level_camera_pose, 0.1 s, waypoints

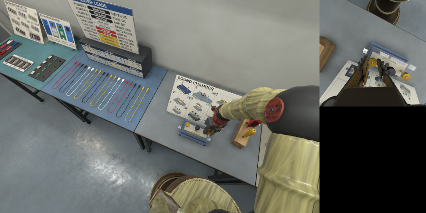R 306 871 287, 1 100 0, -100 1 -6, 27. Base. Camera 987, 0 88 47, 100 0 0
R576718322501600500400501494027 B500500500

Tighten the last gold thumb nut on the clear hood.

R576718322501600500400501502023 B500501500
